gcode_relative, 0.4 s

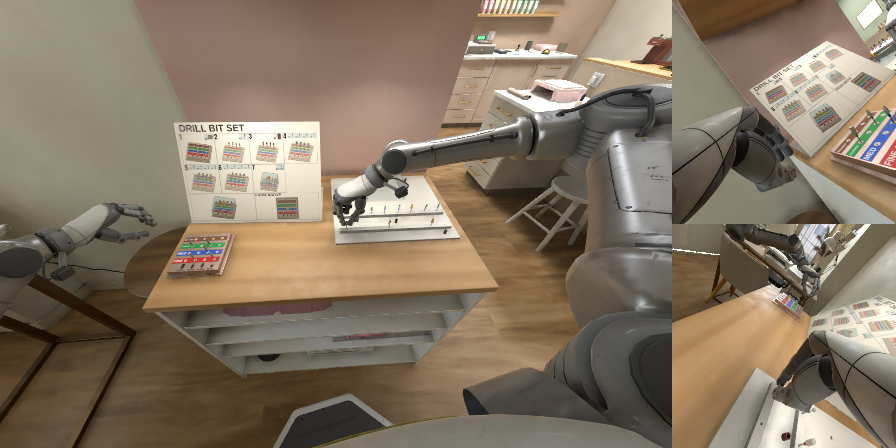R 583 -163 54, 1 7 -100, 18 98 7, 0, tips 17 39 134, 18 58 136, 7 48 77, -11 43 69. L 669 381 76, 47 -33 -82, -67 47 -57, 15, tips 16 -35 134, 24 -66 136, 6 -66 135, -11 -67 131. Base. Head -14 45. Camera 134 -19 517, 68 -17 -71, -24 -97 0

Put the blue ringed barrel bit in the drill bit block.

T1 G91 G1 X0.0 Y-0.3 Z3.0 A0.0 B0.0 C0.0 S0.1
T1 M100 (thumb) 0.4 1.3 0.0
T1 M100 (index) 1.0 -2.0 -0.1
T1 M100 (middle) 0.0 0.1 -1.2
T1 M100 (ring) 0.0 0.5 -1.7
T2 G91 G1 X0.0 Y0.0 Z0.0 A0.0 B0.0 C0.0 S14.3
